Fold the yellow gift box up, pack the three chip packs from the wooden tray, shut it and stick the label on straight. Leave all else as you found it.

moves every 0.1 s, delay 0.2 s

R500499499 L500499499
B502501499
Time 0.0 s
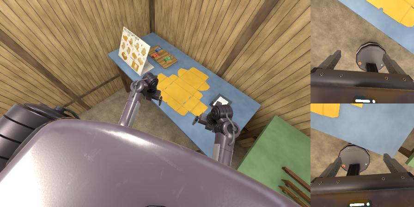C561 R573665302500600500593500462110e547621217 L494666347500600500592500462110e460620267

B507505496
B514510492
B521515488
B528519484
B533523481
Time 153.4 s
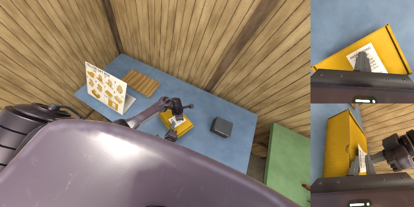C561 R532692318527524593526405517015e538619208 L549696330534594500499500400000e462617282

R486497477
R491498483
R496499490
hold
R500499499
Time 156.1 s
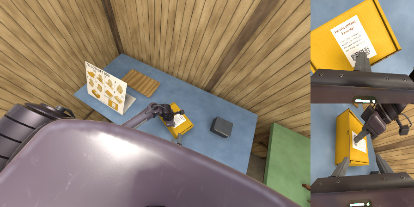C561 R534681292524537590539412526070e550610179 L534696320533594500499500400000e447621272

L496458503
L494465507501500500540
L492471513500500501536
L491477518500500500540
L491484521500501500528
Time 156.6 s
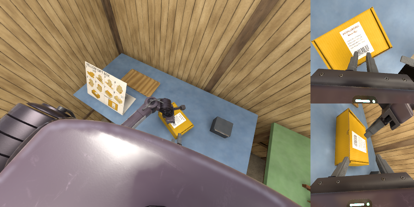C561 R534681291524537590539412526070e550610178 L531681321534594500499500400027e449621266

L491490522
L493494516
L495496509
L498498503
hold
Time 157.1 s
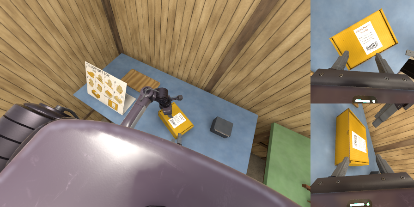C561 R534681291524537590539412526070e550610178 L527673332533594499498500400070e458620269

hold
hold
hold
hold
hold
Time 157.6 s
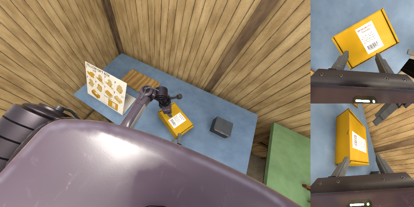C561 R534681291524537590539412526070e550610178 L527673333533594499498500400070e459620270

hold
hold
hold
hold
hold
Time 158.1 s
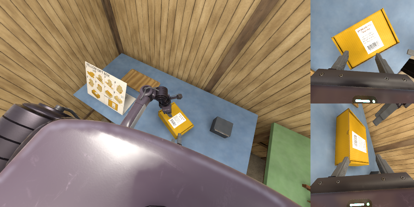C561 R534681291524537590539412526070e550610178 L527673333533594499498500400070e459620270

done
